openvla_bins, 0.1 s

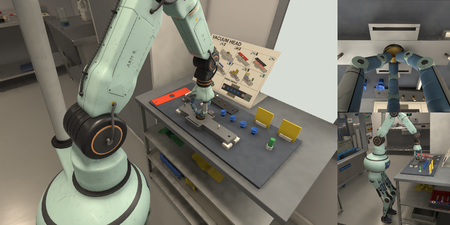R 147 1 852, 3 78 63, -16 -62 77, 8, tips 0 -12 146, 10 6 147, -10 5 147. Base. Camera 597, -2 -79 -62

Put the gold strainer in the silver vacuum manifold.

128 129 129 129 128 129 0 128 128 128 128 128 128 128 128 128 128 128 128
